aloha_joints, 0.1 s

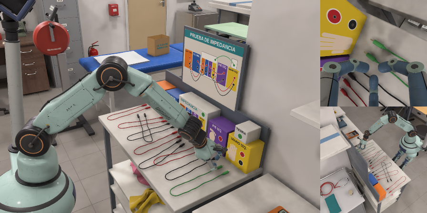R joints 27 37 89 -131 -21 -67, 612 -260 912, 54 -3 -84, -84 1 -54, 20, tips 0 -18 133, 15 9 133, -16 9 133. Torso joints 258. Camera -59 -963 1677, 44 77 -47, 87 -49 1
[0.470, 0.651, 1.562, -2.280, -0.369, -1.176, 0.14, 0.000, -0.018, 0.133, 0.015, 0.009, 0.133, -0.016, 0.009, 0.133, 0.258]

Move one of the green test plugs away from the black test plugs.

[0.472, 0.694, 1.499, -2.349, -0.418, -1.143, 0.14, 0.000, -0.018, 0.133, 0.015, 0.009, 0.133, -0.015, 0.009, 0.133, 0.258]
